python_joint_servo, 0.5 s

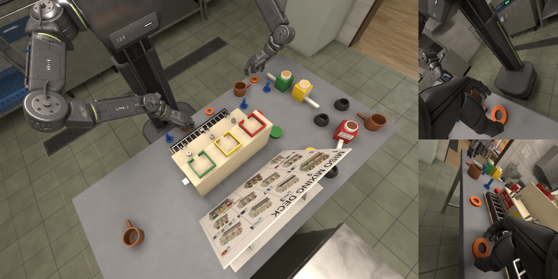R joints 79 35 -125 117 18 -38 72, 395 -42 21, 0 0 -100, 65 76 0, 41, tips 13 12 105, 20 65 105, 5 66 105, -8 34 56, -18 33 50. L joints 62 69 -89 79 120 -79 -120, 394 385 51, 0 0 -100, 50 87 0, 55, tips 13 -5 104, 20 -73 105, 5 -73 105, -9 -34 55, -18 -32 50. Torso joints 748. Base. Camera 878 -190 750, -43 23 -88, 62 78 -10
right.servo_j([1.383, 0.613, -2.186, 2.034, 0.312, -0.662, 1.262])
right.gripper.move(0.041)
right.move_thumb(0.013, 0.012, 0.105)
right.move_index(0.020, 0.065, 0.105)
right.move_middle(0.005, 0.066, 0.105)
right.move_ring(-0.008, 0.034, 0.056)
right.move_little(-0.018, 0.033, 0.050)
left.servo_j([1.074, 1.201, -1.549, 1.384, 2.087, -1.377, -2.095])
left.gripper.move(0.055)
left.move_thumb(0.013, -0.005, 0.104)
left.move_index(0.020, -0.073, 0.105)
left.move_middle(0.005, -0.073, 0.105)
left.move_ring(-0.009, -0.034, 0.055)
left.move_little(-0.018, -0.032, 0.050)
torso.move(0.748)
base.move(0.000, 0.000, 0.000)

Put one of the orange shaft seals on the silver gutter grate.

right.servo_j([1.353, 0.607, -2.182, 2.003, 0.293, -0.650, 1.262])
right.gripper.move(0.020)
right.move_thumb(0.013, 0.016, 0.105)
right.move_index(0.020, 0.061, 0.106)
right.move_middle(0.005, 0.061, 0.105)
right.move_ring(-0.008, 0.034, 0.055)
left.servo_j([1.074, 1.200, -1.549, 1.383, 2.087, -1.378, -2.095])
left.move_thumb(0.013, -0.006, 0.104)
